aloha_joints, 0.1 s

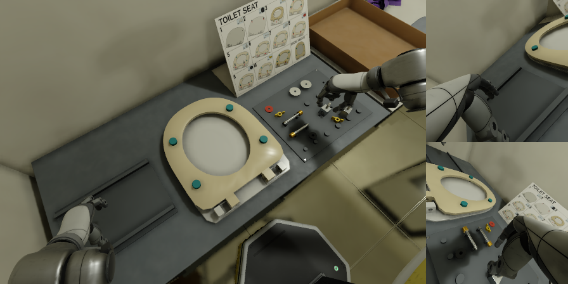R joints 4 73 -44 131 23 -43 44, 452 -318 108, 1 1 -100, 90 44 1, 20, tips 14 24 134, 16 73 136, 7 47 80, -11 43 71. L joints -1 57 -14 113 43 -55 20, 535 455 103, 0 -1 -100, -98 18 0, 83, tips 10 -1 134, 25 -101 135, 7 -101 136, -11 -43 71. Torso joints 843. Base. Camera 295 226 711, 40 -22 -89, -56 -83 -4
[-0.024, 1.003, -0.244, 1.974, 0.749, -0.953, 0.343, 0.80, 0.010, -0.001, 0.134, 0.025, -0.101, 0.135, 0.007, -0.101, 0.136, -0.011, -0.043, 0.071, 0.066, 1.276, -0.770, 2.291, 0.407, -0.754, 0.767, 0.19, 0.014, 0.024, 0.134, 0.016, 0.073, 0.136, 0.007, 0.047, 0.080, -0.011, 0.043, 0.071, 0.843, 0.000, 0.000, 0.000]

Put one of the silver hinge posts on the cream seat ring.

[-0.023, 1.002, -0.245, 1.973, 0.747, -0.954, 0.343, 0.81, 0.010, -0.001, 0.134, 0.025, -0.101, 0.135, 0.007, -0.101, 0.136, -0.011, -0.044, 0.071, -0.089, 1.357, -0.664, 2.251, 0.378, -0.644, 0.834, 0.09, 0.015, 0.033, 0.135, 0.016, 0.067, 0.136, 0.007, 0.047, 0.079, -0.011, 0.043, 0.071, 0.843, 0.000, 0.000, 0.000]
